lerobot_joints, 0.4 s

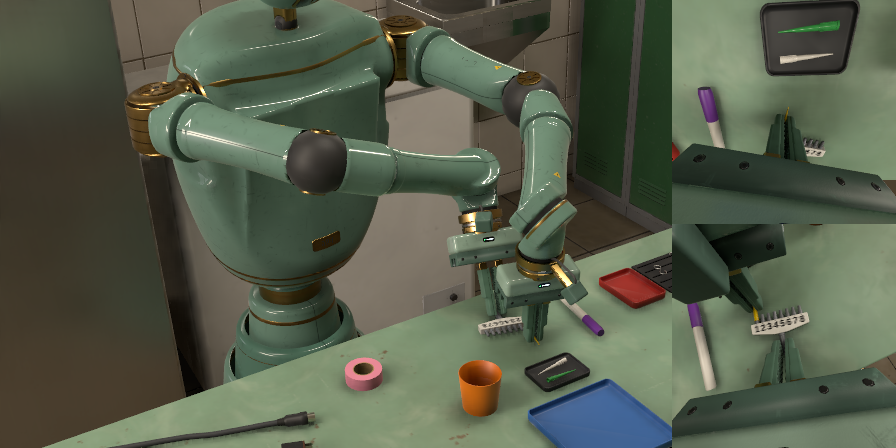R joints 100 -14 -112 78 -145 101 -89, 506 86 866, 49 -21 -85, -41 -91 0, 6. L joints 97 9 -102 56 127 -100 54, 587 84 863, -9 4 -99, -40 -92 0, 3. Torso joints 276. Camera 1418 -772 1695, -75 47 -47, 57 82 -8
{"right_j1.pos": 100.5, "right_j2.pos": -14.2, "right_j3.pos": -112.3, "right_j4.pos": 77.5, "right_j5.pos": -144.8, "right_j6.pos": 100.8, "right_j7.pos": -89.2, "right_grip.pos": 5, "left_j1.pos": 96.6, "left_j2.pos": 9.1, "left_j3.pos": -102.2, "left_j4.pos": 56.3, "left_j5.pos": 127.5, "left_j6.pos": -99.7, "left_j7.pos": 53.8, "left_grip.pos": 3, "t1.pos": 276.2}

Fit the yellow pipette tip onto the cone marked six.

{"right_j1.pos": 100.3, "right_j2.pos": -14.3, "right_j3.pos": -112.2, "right_j4.pos": 77.5, "right_j5.pos": -144.7, "right_j6.pos": 100.7, "right_j7.pos": -89.3, "right_grip.pos": 0, "left_j1.pos": 96.0, "left_j2.pos": 6.1, "left_j3.pos": -101.5, "left_j4.pos": 50.5, "left_j5.pos": 127.6, "left_j6.pos": -100.5, "left_j7.pos": 51.4, "left_grip.pos": 0, "t1.pos": 276.1}
